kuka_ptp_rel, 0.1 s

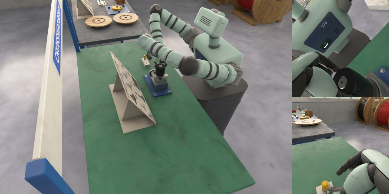R joints 131 64 -121 134 -138 139 3, 406 -320 85, 50 -50 -71, -71 -70 0, 16, tips 12 19 104, 13 60 106, 5 36 62. L joints 125 32 -85 74 -77 129 25, 424 -16 181, -1 -1 -100, 100 -1 -1, 33, tips 14 -7 105, 12 -70 105, 5 -37 55. Torso joints 153. Base. Camera 799 833 849, -22 -67 -71, -95 30 1

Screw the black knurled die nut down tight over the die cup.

R: GRIP(16.4)
L: PTP_REL {A1 3.88, A2 -2.47, A3 -4.68, A4 -0.59, A5 -4.68, A6 5.18, A7 -17.50}
L: GRIP(18.3)
